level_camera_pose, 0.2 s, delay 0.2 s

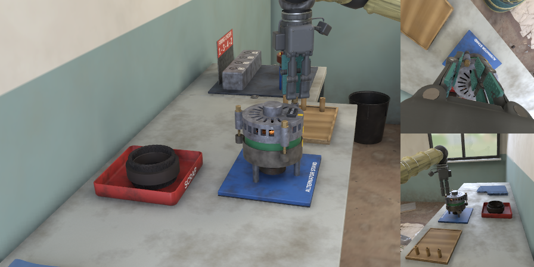R 192 361 1011, 0 100 0, 10 0 -99, 28. Camera 1318, -3 41 91, 100 6 0
R548590503500600500510500401028

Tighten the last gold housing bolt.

R548593503500600500491500400028
